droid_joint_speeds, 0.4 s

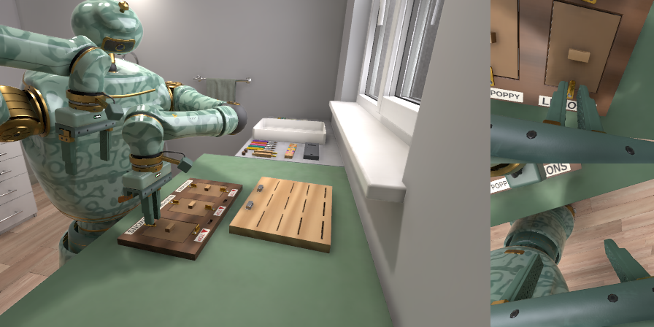R joints 149 45 -103 140 160 -100 100, 323 -168 169, -15 -5 -99, 33 -95 0, 84. L joints 104 -5 -86 92 123 -115 153, 438 -104 42, 0 -1 -100, 30 -95 0, 14. Torso joints 144. Base. Camera 926 -443 377, -53 78 -34, 82 57 2

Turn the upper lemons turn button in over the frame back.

[0.00, 0.00, 0.00, 0.00, 0.00, 0.00, 0.00, 0.24, -0.24, 0.09, 0.32, -0.16, 0.01, -0.50, -1.53, 0.84, 0.000, 0.000, 0.000, 0.000]
